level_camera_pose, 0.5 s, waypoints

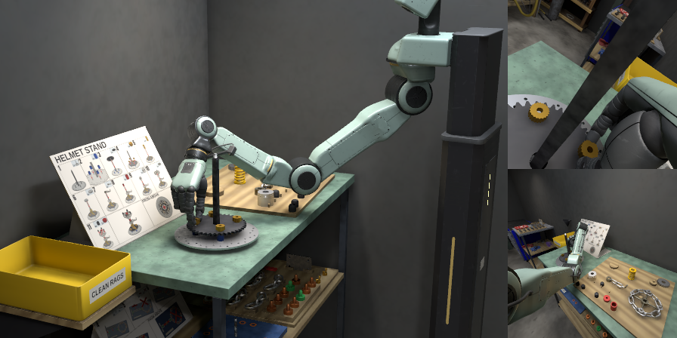R -166 697 1958, 7 100 -7, -39 -4 -92, 8, tips 19 37 148, 21 76 149, 8 52 77, -13 50 70. Camera 763, 0 27 96, 100 0 0
R458674740507600493461496408008t500500500i500500500m500500500r500500500

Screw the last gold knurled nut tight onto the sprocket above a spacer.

R458674740508600495484496401011t499498500i500502500m500500502r500499502
